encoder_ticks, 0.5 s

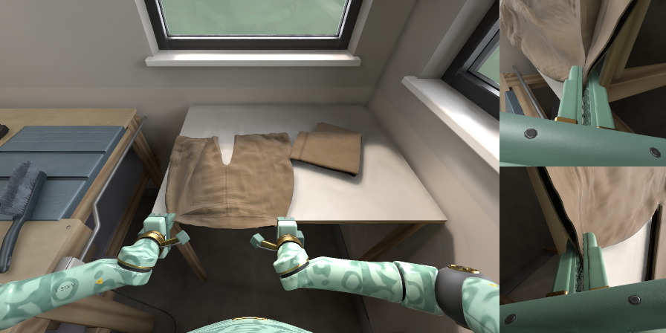R joints 31 29 -86 105 2 -91 29, 410 -101 14, 82 -1 -57, 57 1 82, 4. L joints 20 53 -70 113 -8 -66 20, 417 249 26, 83 0 -56, -56 2 -83, 4. Torso joints 480. Base. Head 0 48. Camera 106 0 616, 67 0 -74, 0 -100 0
2401,2382,1069,3240,2069,1015,2383,4,2276,2651,1248,3329,1954,1300,2271,4,480,0,0,2048,2048,2593

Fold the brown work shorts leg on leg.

2398,2380,1065,3234,2052,1017,2391,12,2276,2651,1248,3330,1956,1300,2270,0,480,0,0,2048,2048,2593
